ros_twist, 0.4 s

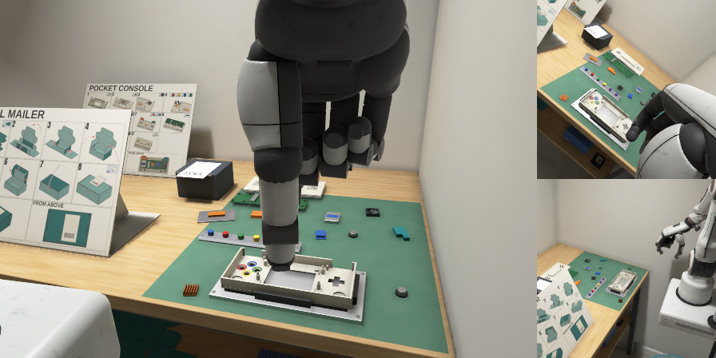R 238 -252 1052, -2 5 -100, 100 8 -1, 42, tips 22 21 175, 22 106 169, 9 62 105, -14 57 94, -30 56 85. Base. Camera -42 -303 1199, 91 21 -36, 21 -98 -4

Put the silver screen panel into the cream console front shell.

twist: {linear: {x: 0.201, y: 0.111, z: -0.083}, angular: {x: 0.06, y: 0.01, z: 0.10}}
gripper: {position: 0.024}
thumb: {thumb_x: 0.004, thumb_y: 0.025, thumb_z: -0.036}
index: {index_x: 0.006, index_y: -0.032, index_z: -0.013}
middle: {middle_x: 0.000, middle_y: 0.000, middle_z: 0.000}
ring: {ring_x: 0.000, ring_y: 0.000, ring_z: 0.000}
little: {little_x: 0.000, little_y: 0.000, little_z: 0.000}
cmd_vel: {linear: {x: 0.000, y: 0.000}, angular: {z: 0.000}}
